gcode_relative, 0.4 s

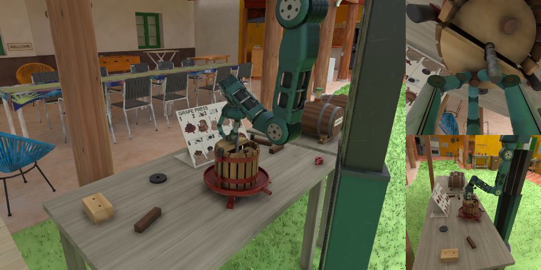R 342 -195 223, 21 -5 -98, 33 94 3, 14, tips 0 -13 151, 15 9 152, -13 8 152. Base. Camera -2 835 619, 39 -86 -34, -91 -40 -1

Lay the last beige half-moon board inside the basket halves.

G91 G1 X-0.7 Y-0.1 Z-10.4 A0.0 B0.0 C0.0 S23.8
M100 (thumb) 0.0 -1.0 0.9
